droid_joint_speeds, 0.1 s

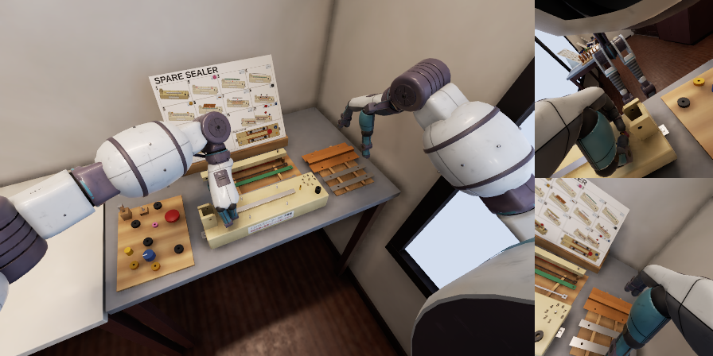R joints 16 53 14 119 46 -83 23, 584 -511 1021, 0 0 -100, 99 -15 0, 119, tips 21 -14 152, 30 130 154, 6 130 155. L joints 84 13 -86 80 103 -100 -111, 563 -83 886, -1 0 -100, 100 0 -1, 2, tips 24 -41 133, 27 -70 136, 9 -55 81. Torso joints 524. Base. Head -24 48. Camera 153 -32 1497, 61 -27 -75, -41 -91 0

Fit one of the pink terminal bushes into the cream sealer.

[0.00, 0.00, -0.01, 0.00, 0.00, 0.00, 0.00, 0.00, 0.000, 0.000, 0.000, 0.000, 0.000, 0.000, 0.000, 0.000, 0.000, -0.01, 0.00, -0.01, -0.02, -0.01, 0.01, -0.02, 1.00, 0.000, 0.000, 0.000, 0.000, 0.000, 0.000, 0.000, 0.000, 0.000, 0.000, 0.000, 0.000, 0.00, 0.00, 0.00]
